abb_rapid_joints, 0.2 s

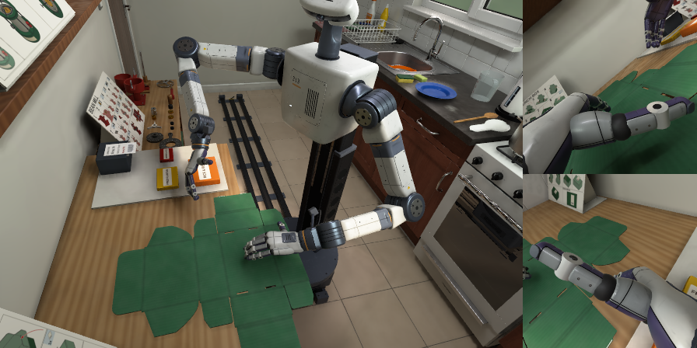R joints 95 47 -123 117 44 -26 117, 492 -67 929, -17 65 -74, 97 -1 -24, 67, tips 123 19 41, 21 106 124, 6 96 127, -12 100 122, -29 104 102. L joints -11 34 0 113 71 -39 -41, 492 226 865, 41 -31 -86, -68 52 -51, 74, tips 116 -7 65, 21 -100 125, 3 -93 125, -12 -100 122, -29 -103 103. Torso joints 731. Base. Camera 886 635 1654, -52 -57 -64, -77 64 5
T_ROB_R: MoveAbsJ [94.9,47.3,-123.0,116.7,43.7,-26.2,117.1], vmax, fine, tool0;
T_ROB_R: g_MoveTo 66.9;
T_ROB_R: Set_thumb [123.3,19.1,41.2];
T_ROB_R: Set_index [21.3,105.6,124.3];
T_ROB_R: Set_middle [5.7,96.4,126.8];
T_ROB_R: Set_ring [-12.4,100.3,121.6];
T_ROB_R: Set_little [-29.2,104.3,101.9];
T_ROB_L: MoveAbsJ [-10.7,33.8,-0.4,112.9,71.3,-38.7,-41.1], vmax, fine, tool0;
T_ROB_L: g_MoveTo 74.3;
T_ROB_L: Set_thumb [115.7,-7.3,64.7];
T_ROB_L: Set_index [21.1,-99.8,125.2];
T_ROB_L: Set_middle [3.4,-93.3,125.4];
T_ROB_L: Set_ring [-12.4,-100.5,121.5];
T_ROB_L: Set_little [-29.0,-102.9,102.8];
Set_torso [730.6];
Set_base [0.0,0.0,0.0];

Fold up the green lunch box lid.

T_ROB_R: MoveAbsJ [94.5,49.8,-125.0,113.0,49.6,-13.9,114.5], vmax, fine, tool0;
T_ROB_R: g_MoveTo 66.4;
T_ROB_R: Set_thumb [123.8,19.1,41.2];
T_ROB_R: Set_index [21.4,105.8,124.4];
T_ROB_R: Set_ring [-12.5,100.8,121.7];
T_ROB_R: Set_little [-28.1,104.3,102.2];
T_ROB_L: MoveAbsJ [-13.2,32.2,-1.6,110.4,78.8,-34.4,-51.7], vmax, fine, tool0;
T_ROB_L: g_MoveTo 73.8;
T_ROB_L: Set_thumb [115.7,-7.4,64.5];
T_ROB_L: Set_index [21.6,-99.8,125.5];
T_ROB_L: Set_middle [3.1,-93.7,124.9];
T_ROB_L: Set_ring [-12.5,-100.9,121.6];
T_ROB_L: Set_little [-28.1,-104.4,102.2];
Set_base [0.0,0.1,0.0];
